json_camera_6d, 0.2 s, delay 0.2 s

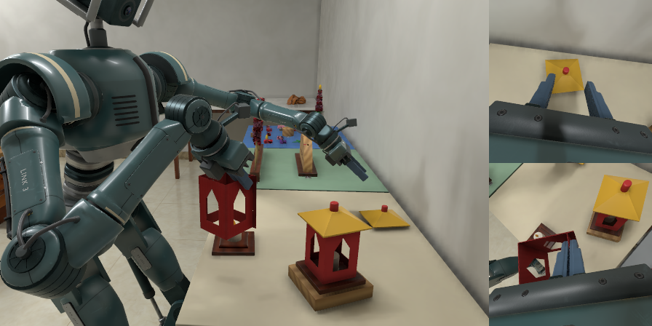R 0 40 735, 45 58 68, 74 19 -65, 1. L 355 31 1074, 71 70 3, -22 27 -94, 50. Base. Camera 510, -1 -95 -30
{"right": {"position": [0.000, 0.040, 0.735], "rotation": [0.508, -0.791, 0.340, 0.736, 0.194, -0.649], "gripper": 0.001}, "left": {"position": [0.355, 0.031, 1.074], "rotation": [0.663, -0.662, -0.351, -0.223, 0.273, -0.936], "gripper": 0.050}, "base": [0.000, 0.000, 0.000]}

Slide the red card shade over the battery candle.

{"right": {"position": [-0.010, 0.038, 0.829], "rotation": [0.210, -0.844, 0.494, 0.959, 0.079, -0.271], "gripper": 0.000}, "left": {"position": [0.402, 0.080, 1.099], "rotation": [0.671, -0.676, -0.306, -0.154, 0.276, -0.949], "gripper": 0.050}, "base": [0.000, 0.000, 0.000]}
